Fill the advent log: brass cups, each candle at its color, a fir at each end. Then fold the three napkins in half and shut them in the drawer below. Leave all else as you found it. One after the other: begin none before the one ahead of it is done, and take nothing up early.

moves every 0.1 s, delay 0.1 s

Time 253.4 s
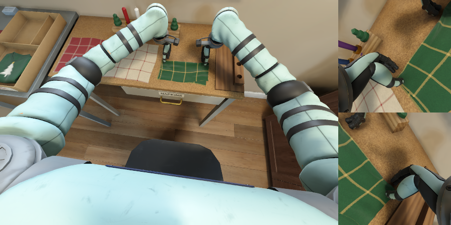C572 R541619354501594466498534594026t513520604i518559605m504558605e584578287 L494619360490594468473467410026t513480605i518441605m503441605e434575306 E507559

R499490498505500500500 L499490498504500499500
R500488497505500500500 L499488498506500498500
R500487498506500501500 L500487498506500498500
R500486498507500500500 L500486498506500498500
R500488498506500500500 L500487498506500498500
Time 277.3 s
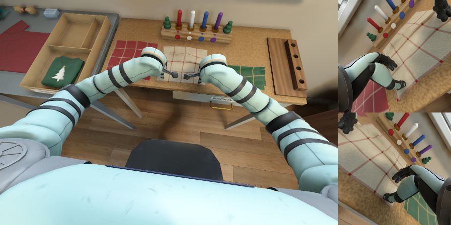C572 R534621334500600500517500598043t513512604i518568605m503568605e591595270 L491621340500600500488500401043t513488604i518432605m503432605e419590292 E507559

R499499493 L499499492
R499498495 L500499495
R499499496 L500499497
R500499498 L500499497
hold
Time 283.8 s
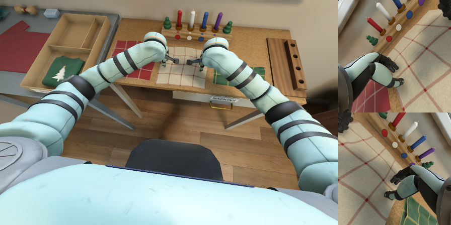C571 R537621350500600500517500599029t513517605i518556605m504562606e588590277 L493621357500600501488501401027t513480604i518442605m503440606e424585298 E507559

Ri500494500 Lt500496500i500505500
Ri500494500 Lt500496500i500506500
Ri500494500 Lt500495500i500507500
Rt500502500i500497499m500499500 Lt500495500
Rt500506499i500495498m500497499 Lt500495500i500502499
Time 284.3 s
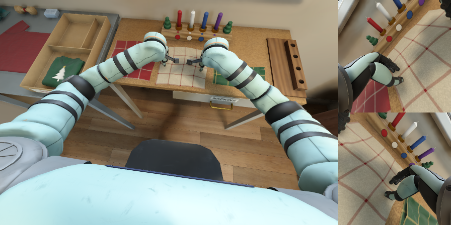C572 R537621350500600501517499598025t513518604i518551607m504561605e588590277 L493621357500600501488501401020t513476605i518447607m503440605e424585298 E507559

Rt501511498i500492497m500496499 Lt500495500
Rt501511498i499491497m500496499 Lt500495500
Ri499491497 Lt500495500
Ri499494498m500497500 Lt500494500
Rt500503499i500497499 Lt500494500
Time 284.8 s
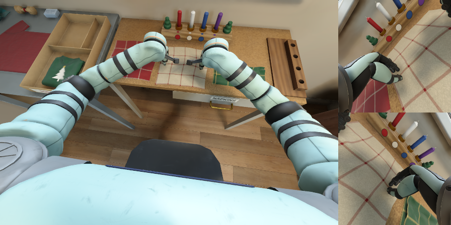C572 R537621350500600501517500598008t514530602i517543603m504558605e588590277 L493621357500600500488500401014t512471605i518448605m503440605e424585298 E507559

Ri500498500
Rt499494502i501505502m500500501 Lt501493497i500504499m500503499
Rt499498502i501501502 Lt501488496i499507498m500505499
Lt502486495i499508498m500506499
Rt500502501i500497501 Lt501489496
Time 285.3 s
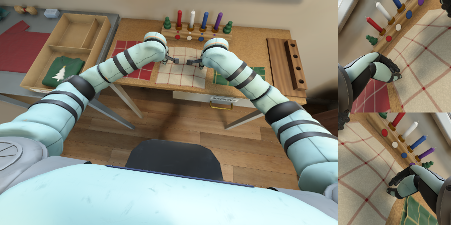C571 R537621350500600501517499599010t513528604i518544605m504558605e588590277 L493621357500600500488500401004t513464604i517453604m503443605e424585298 E507559

Rt500504500i500496499 L500500499
Ri500496499m500501500 Lt501495498
R500499499500500500500t500505500i500496499 L500498499
Rt500505500
Rt500505500 Lt501495498i500505498
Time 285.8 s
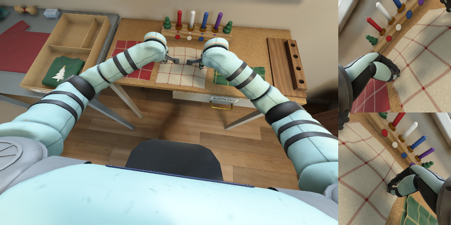C572 R537621350500600500517500599007t513529605i518540605m504558605e588590277 L493621357500600500488500401000t512461603i517453605m503446604e424585298 E507559

Rt500507499
Rt500508499
R500498500t500496499i501512501m500494500 L500498499t501497499i500503499
R500496499t500492498i500511500m500496500 L500496499t501504500i500499500
R500494497i500513501m500497500 L500494498t501512502i500494501m500499501
R500493495t500495500i499509500 L499492495t501514502i500492501
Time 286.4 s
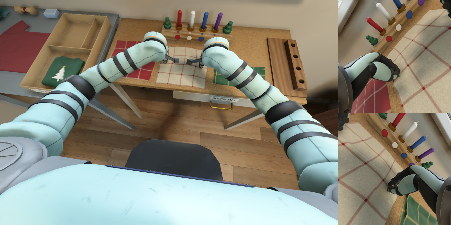C572 R537620350500600500517500599008t513529605i519546605m504555605e588590277 L493621357500600500488500401000t512461603i518453604m503447604e424585297 E507559

R499493494 L499492494
R499494494 L499494493
R500497494 L500496494i500499500
R499498495 L500498496
L500498497
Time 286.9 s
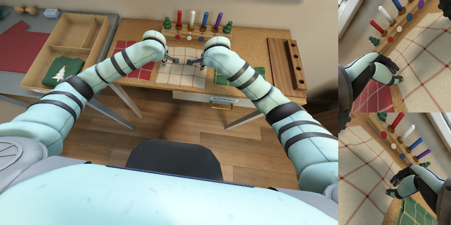C572 R537618347500600501517500599018t513524605i518555605m504554605e589590276 L492618354500600500488500401017t513475605i518446605m503445605e423585297 E507559

hold
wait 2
Lt500498500i500492500m500492500
Li500486502m500489502
Li500486502m500489502
Li500486500m500488501
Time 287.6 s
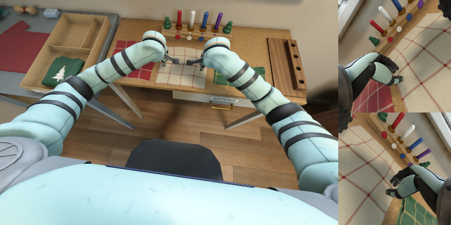C572 R537618347500600500517500599017t513524605i518555605m504554605e589590276 L492618354500600500488500401022t513474605i518439606m503440606e423585297 E507559

Li500487499m500490500
Li500488498m500490499
Li500491499m500490499
Lm500491498
Li500498500m500494499
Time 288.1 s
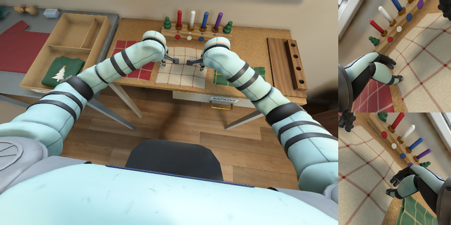C572 R537618347500600500517500599017t513524605i518555605m504554605e589590276 L492618354500600500488500401039t513473605i518420606m503424606e423585297 E507559

hold
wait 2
Rt500502500i500509500m500508500
Ri500514502m500510502
Ri500514502m500511502
Ri500514500m500512501
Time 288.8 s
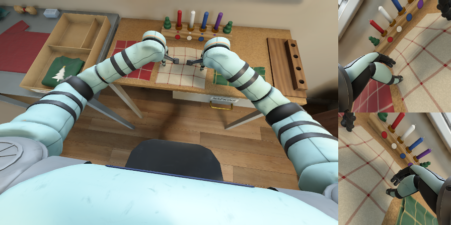C572 R537618347500600500517500599023t513525605i518562606m504560606e589590276 L492618354500600500488500401043t513473605i518418606m503418605e423585297 E507559

Ri500513499m500510500
Ri500512498m500510499
Ri500508499m500510499
Rm500509499
Rm500507499
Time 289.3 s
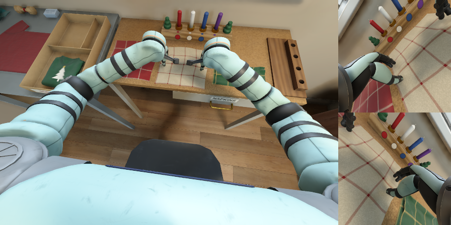C572 R537618347500600500517500599039t513526605i518581605m504575606e589590276 L492618354500600500488500401043t513473605i518418606m503418605e423585297 E507559

hold
hold
hold
R500500498 L500500498
R500501498 L500502498
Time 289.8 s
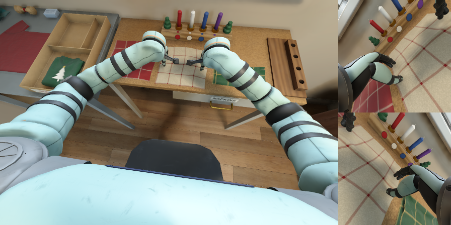C572 R537618347500600500517500599043t513526605i518582605m503582605e589590276 L492618353500600500488500401043t513473605i518418606m503418605e423585297 E507559

R500503498 L500503498
R500504498 L500504497
R500504498 L499504497
R500503498 L499503498
R500502499 L500502498
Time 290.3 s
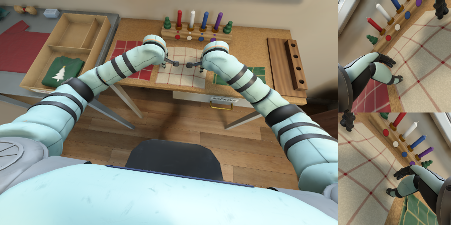C572 R537621346500600500517500599043t513526605i518582605m503582605e589591275 L492621353500600500488500401043t513473605i518418606m503418605e423586296 E507559

R500501499 L500501498
L500501499t500501500
Rt501500499 Lt500502500
Lt500503500
Rt501499499 Lt500506500
Rt501500500 Lt500507500
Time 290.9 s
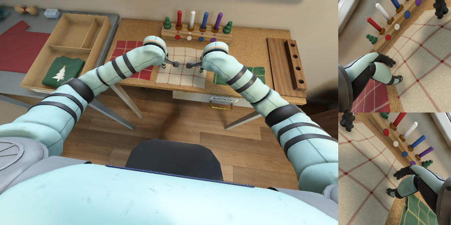C571 R537621347500600501517499599043t513526604i518582605m504583605e589591275 L492621353500600500488500401042t513473604i518418606m503418605e423587296 E507559

Rt500500501 Lt500502500
Lt500500501i500503500m500506500
Li500510501m500512500
Rt501502500 Lt500499501i500510501
Rt502503499 Lt501497500i500510501m500511500
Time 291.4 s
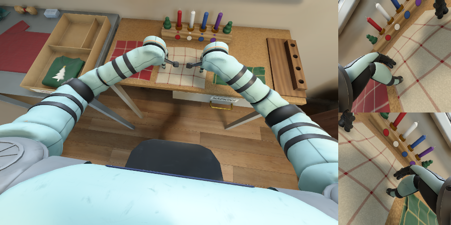C571 R537621347500600500517500599043t513527604i518582605m504583605e589591275 L492621353500600500488500401037t513474605i518423606m503425605e423587296 E507559

Lt501495499i500507500m500507500
Rt502502499 Lt501497499
Rt501500500 Lt501498499
Rt499499501 Lt500501500i500505499
Rt499498501 Li500505499
Li500506499
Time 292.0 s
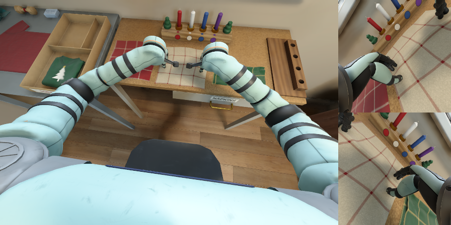C572 R537621346500600501517499599041t514528604i518582605m504582605e589591275 L492621353500600501488501401028t513472604i518429606m503434605e423587296 E507559

R500501499
Rt499498500
Rt500498499
Rt499497499
Rt499498500i500494500m500490500
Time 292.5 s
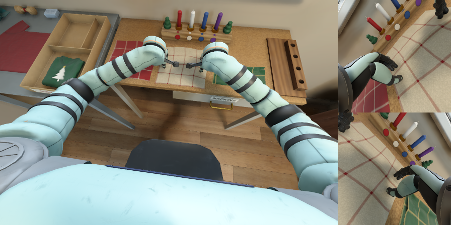C572 R537621346500600501517499598042t514528603i518582605m503582605e589591275 L492621353500600501488501401025t513472604i518434605m503434605e423587296 E507559

Rt499499501i500488501m500488500
Ri500488501m500488500
Ri500490500m500488500
Rm500491500
Ri500493499m500494500
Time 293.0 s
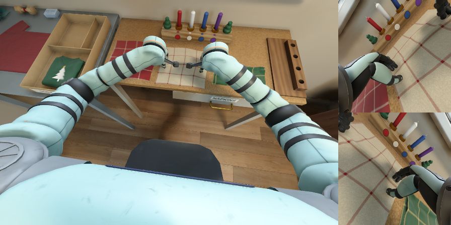C572 R537621347500600501517499598032t513526604i518572606m503570605e589591275 L492621353500600501488501401025t513472604i518435605m503434605e423587296 E507559

Ri500494499
hold
Rt500500501i500498500
hold
hold
hold
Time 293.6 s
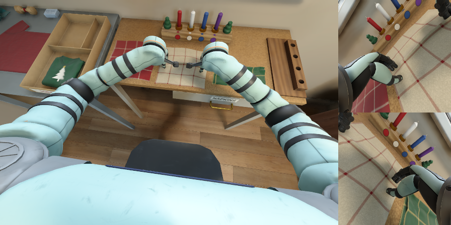C572 R537621346500600501517499599026t513527604i518566605m503567605e589591275 L492621353500600501488501401025t513472604i518435605m503434605e423587296 E507559

Rt499499499
Rt499498499 L500499500499500500500
Rt499496499 L500496501498500500500
Rt499498500 L500494502497500500500
L500494502
Rt500501501 L500495501499500500500
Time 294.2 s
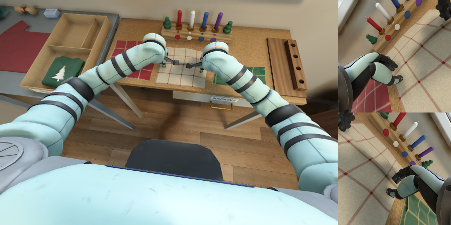C572 R537621346500600501517499599027t513525604i518565605m503566605e589591275 L492620353500600498488498401026t513473604i518435605m503434605e423586297 E507559

L500496500
hold
hold
R500499499t500501500
Rt500502500
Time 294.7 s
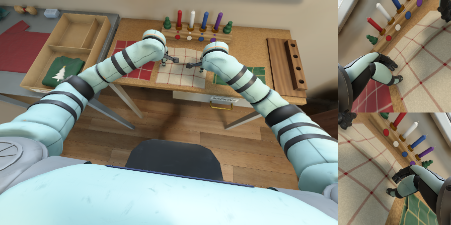C572 R537621346500600500517500599026t513527604i518565605m503566605e589591275 L492619354500600497488497401026t513473604i518435605m503434605e424585298 E507559

Rt500500501
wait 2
Rt500499499
Li500489500m500489500
Lm500487501
Li500490500m500487500
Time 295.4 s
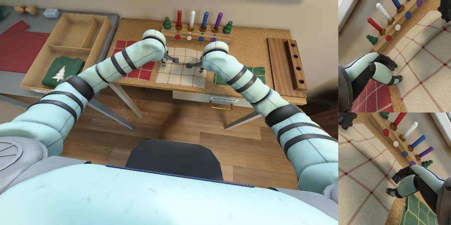C572 R537621346500600500517500599026t513526604i518565605m503566605e589591275 L492619354500600497488497401031t513473604i518430606m503430605e424585297 E507559

Li500493500m500491499
Li500495500m500495499
Li500495500
hold
hold
hold
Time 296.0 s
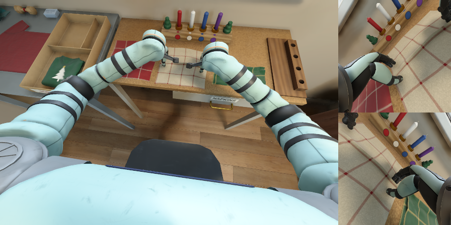C572 R537621346500600500517500599026t513526604i518565605m503566605e589591275 L492619354500600497488497401043t513473604i518418605m503418605e424585297 E507559

hold
L500500499
L500502499
L500503499
L500503499
L500502499
L500501499
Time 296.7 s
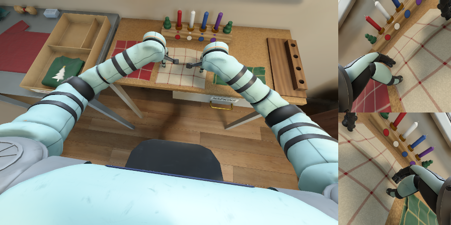C572 R537621346500600500517500599027t513526604i518565605m503566605e589591275 L492621354500600497488497401043t513473604i518418605m503418605e424586297 E507559

L500501499
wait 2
Li500508501m500512501
Li500512501
hold
Li500508500m500512500
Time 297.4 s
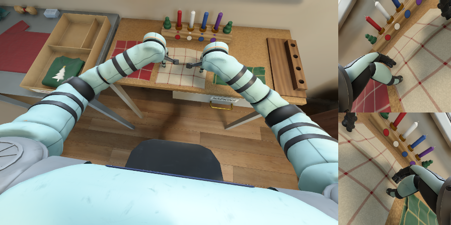C572 R537621346500600500517500599027t513526604i518565605m503566605e589591275 L492621354500600498488498401039t513473604i518424606m503421605e424586297 E507559

Li500507499m500512500
hold
Li500506499
hold
hold
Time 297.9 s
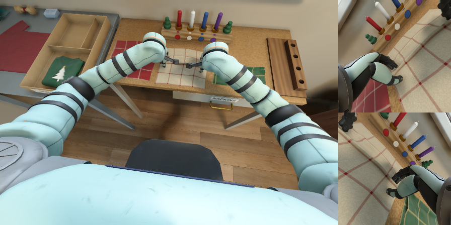C572 R537621346500600500517500599027t513526604i518565605m503566605e589591275 L492621354500600498488498401030t513473604i518434605m503427605e424586297 E507559

hold
Li500507501m500510500
Lm500509501
Li500508500
L500502497i500508499m500509500
Lm500510500
hold
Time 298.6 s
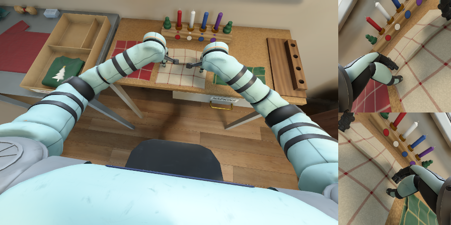C572 R537621346500600500517500599027t513526604i518565605m503566605e589591275 L493621354500600498488498401025t513473604i518443606m503429607e424586297 E507559

Lm500510500
Li500501500m501511499
hold
Lm501511499
Lm500511499
hold
L500502497498500500500
Ri500492501m500492501 Lm500511499
Ri500493501
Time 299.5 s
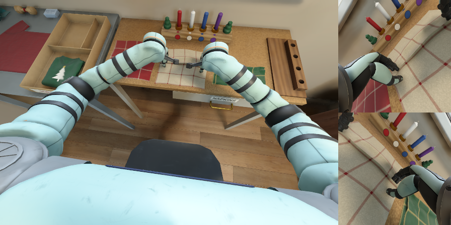C572 R537621346500600500517500599027t513526604i518565605m503566605e589591275 L493621354500600498488498401021t513473604i518447605m503433607e424586297 E507559

Ri500492500 Lm501510499
Ri500492499m500491499 Lm501510499
Rt500500501 Lm501510499
Rm500493499
R500499499
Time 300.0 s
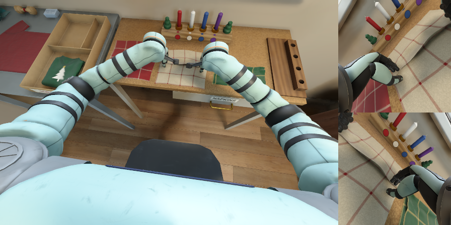C572 R537621346500600501517499599018t513526604i518555605m503558606e589591275 L493621354500600498488498401018t513473604i518447605m503439607e424586297 E507559

hold
Lm500506499
L500502498
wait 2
Rt500498500i500501500m500501500 Lt500504500i500498500m500503499
R500497500t500491499i500506500m500506500 L500500498t500510500i500492500m500497499
R500496500t500483499i500512500m500512500 L500499499500500500500t500515500i500487500m500491499
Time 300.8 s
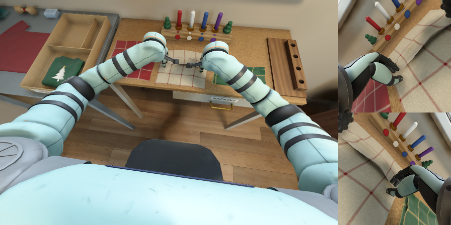C572 R537621346500600500517500599014t513526605i518554605m503554605e589591275 L493621354500600497488497401017t513474604i518447605m503441606e424586297 E507559

R500495501i500513500m500513500 L500497499501499500500i500488500m500488499
R500494501t500491500i500509500 L500494500i500492500m500489499
R500493501 L500494501501500500500m500496500
R500494502 L500494501m500501500
R500495502 L500494501
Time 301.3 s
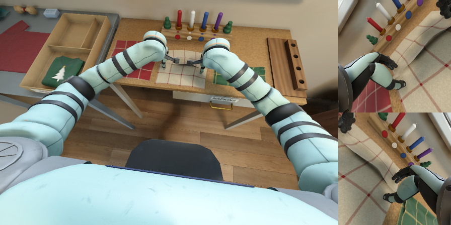C572 R537619347500600500517500599044t513511604i518567605m503567605e589590276 L493620354500600498489498401044t513488604i518433605m503430604e424585297 E507559

R500495501 L500495501
R500496501 L500496500
R500497501 L500497500
R500497500
L500498499
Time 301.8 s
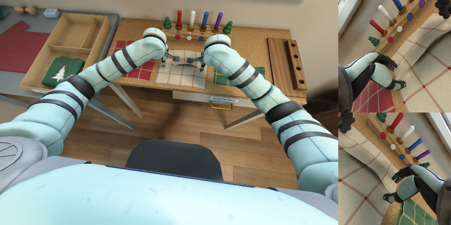C572 R537617349500600500517500599044t513511604i518567605m503568605e588590277 L493618355500600499489499401044t513489604i518433605m503432605e424585298 E507559

hold
hold
hold
R500500500t500506500i500495500m500495500 L500500499t500495500i500505500m500504500
R499501500 L501501500
R498501501i500495500m500495500 L501502501m500504500
